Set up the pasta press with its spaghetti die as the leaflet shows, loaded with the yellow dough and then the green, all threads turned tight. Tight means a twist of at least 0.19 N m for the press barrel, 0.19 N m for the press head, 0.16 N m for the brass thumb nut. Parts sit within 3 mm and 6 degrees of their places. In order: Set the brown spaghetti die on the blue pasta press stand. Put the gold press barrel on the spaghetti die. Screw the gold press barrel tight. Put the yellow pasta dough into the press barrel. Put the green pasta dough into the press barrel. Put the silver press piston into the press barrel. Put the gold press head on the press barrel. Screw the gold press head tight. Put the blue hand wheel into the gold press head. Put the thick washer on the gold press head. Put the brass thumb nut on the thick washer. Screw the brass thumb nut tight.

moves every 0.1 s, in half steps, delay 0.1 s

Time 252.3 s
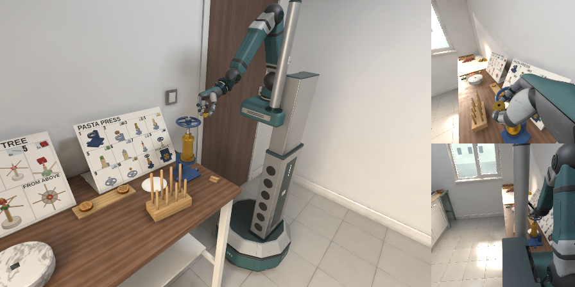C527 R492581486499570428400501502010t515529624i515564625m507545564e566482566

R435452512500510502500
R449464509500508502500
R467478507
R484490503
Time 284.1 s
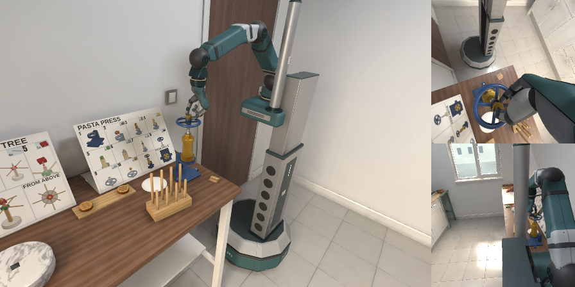C527 R478586487443580520575560473005t514535623i516565625m507544567e544503542

R485502489500612500500
R484502493500614500500t500503499i500495499
R483502496500616500500
R484502500500618500500
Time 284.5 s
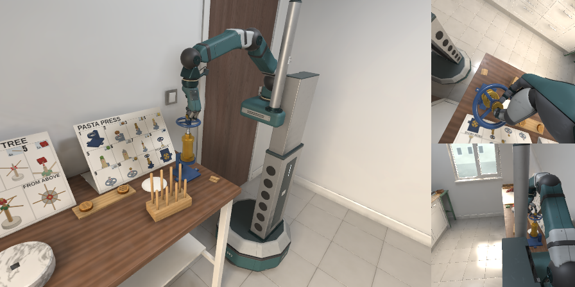C527 R477586485476580555533560427005t515534623i516565625m507544567e539511538

R482502502500618500500
R483502506498618500500
R484502510498618502500
R488500513500618500500t501504499
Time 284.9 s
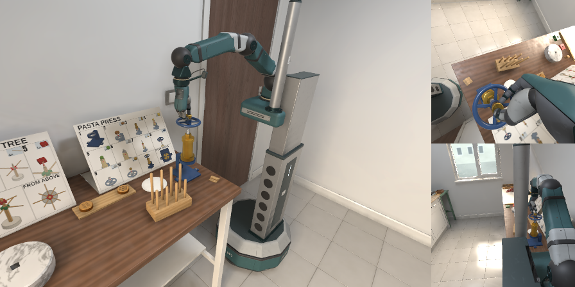C527 R475586485525580555467560428004t514534623i516563625m507544567e534515538

R491502514500616500500
R493502516500614500500
R498500517500614500500
R502500518500614500500
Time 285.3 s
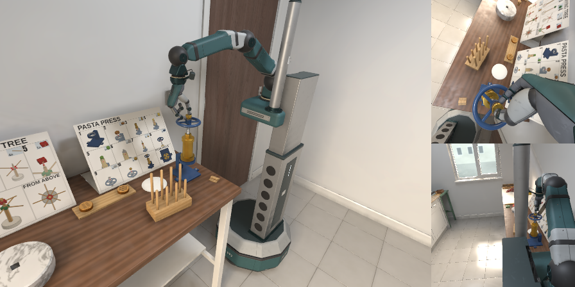C527 R474586486558580517424560477004t513534623i516563625m507544567e534512542

R505502515500612500500
R507502515500612500500
R511502512500610500500
R512502510500608500500
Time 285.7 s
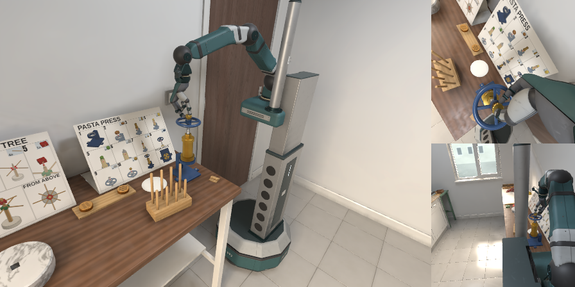C527 R474586488552580470431560541004t513534623i516563625m507544567e538504548

R515502505500604500500
R517502502500602500500
R516502499500604500500
R516502497500602500500
